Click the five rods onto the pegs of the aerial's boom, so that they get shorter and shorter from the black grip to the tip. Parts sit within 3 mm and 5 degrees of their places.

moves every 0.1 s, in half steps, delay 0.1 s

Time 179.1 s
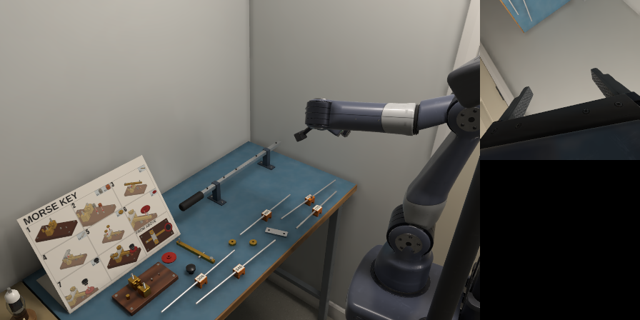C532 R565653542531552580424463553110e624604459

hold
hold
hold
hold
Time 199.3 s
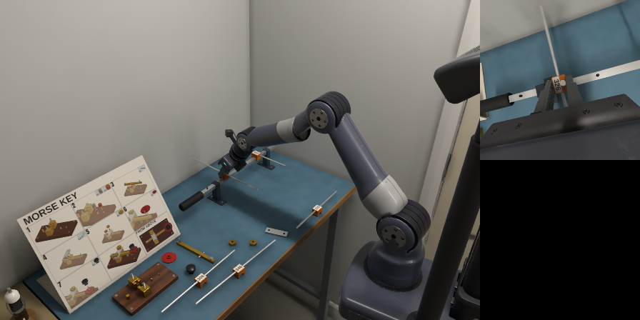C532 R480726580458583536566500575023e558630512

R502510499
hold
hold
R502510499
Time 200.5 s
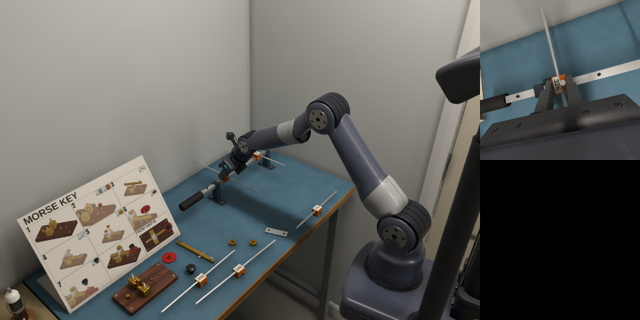C532 R480728580457582537566500575023e557631513

R502498499
R502494499
R502492499
hold
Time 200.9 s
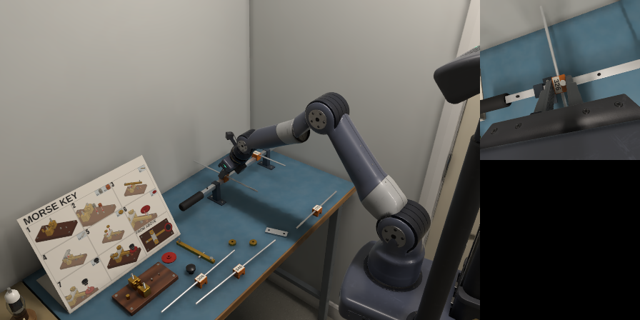C532 R480728580458583537566500575023e558631513

hold
R502492499500500500513
hold
hold
hold
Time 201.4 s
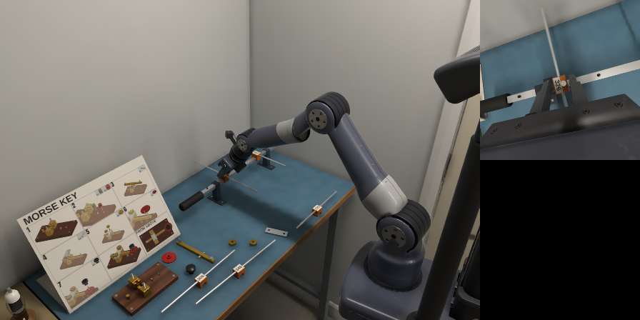C532 R480727580458583537566500575036e558630512

hold
hold
R503476498
R504454492500496500513
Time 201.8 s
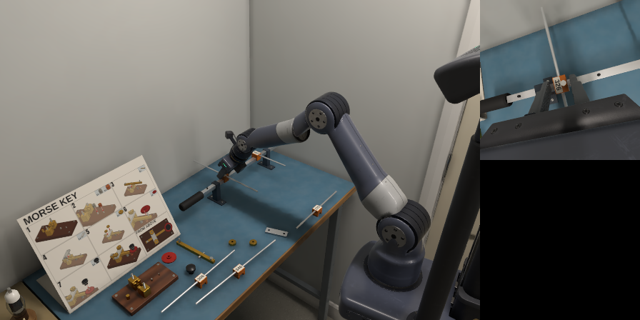C532 R480727580458583536566500575036e558630512

R507442467500484500500
R511444439500472500500
R514452413500462500500
R518466398500454500500
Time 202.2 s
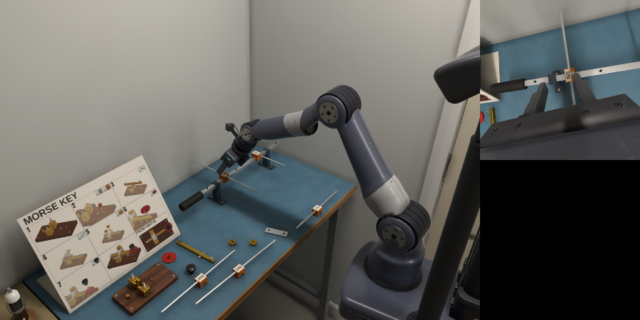C532 R481715571453583530554500584049e563623507

R519476393500452500500
R519484390500452500500
R521490389499452498500
R521496389499450498500
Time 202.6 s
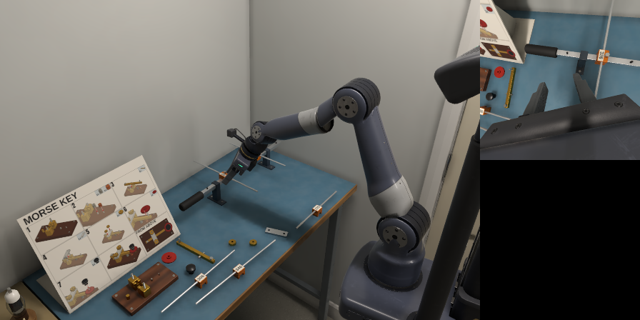C532 R485710547445583512521500598049e572615498

R520500391500450500500
R522504390500450500500
R523508392498452501500
R523510392497452500500
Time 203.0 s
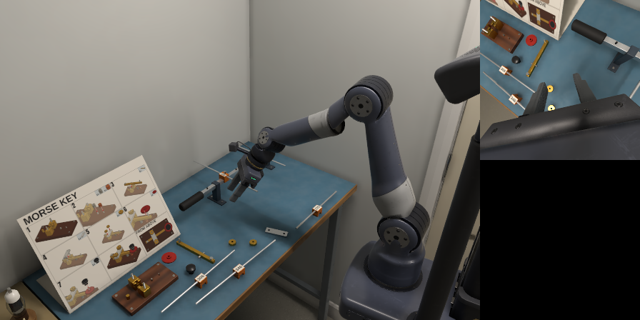C532 R489710523445583492484499599049e577610490

R523516392499450498500
R523522392500450500500
R526532395500452500500
R525540398500454500500
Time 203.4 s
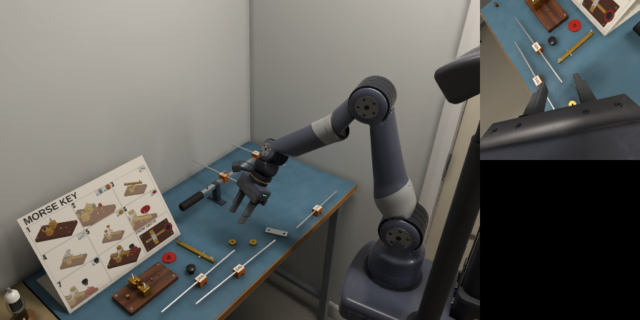C532 R494715499452583472449499586049e578609486

R521550416500462500500
R515554438497470500500
R511548464497482500500
R505538484500492500500
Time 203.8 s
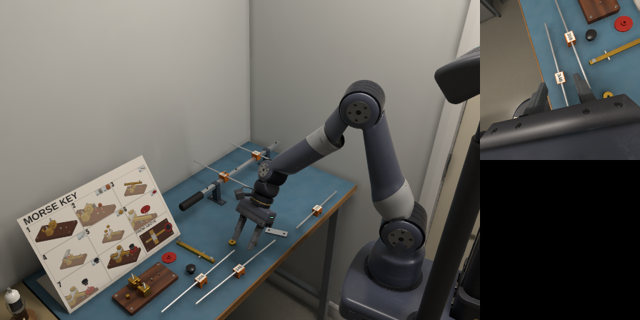C532 R498726482461583460428500570049e572611485

R502520496
hold
hold
hold
hold
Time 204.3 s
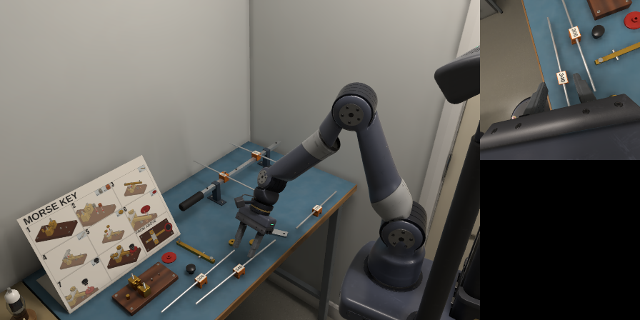C532 R498730481462583460427500568049e568613485

hold
R501498502
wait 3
R500516497500502500495
R495532494
R492542489498502501500
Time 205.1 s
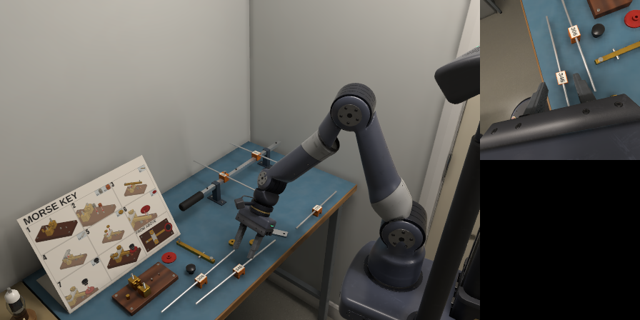C532 R498732481462583460428500569045e567614486

R492542489
R492540489
R491534492500500500494
R494528492
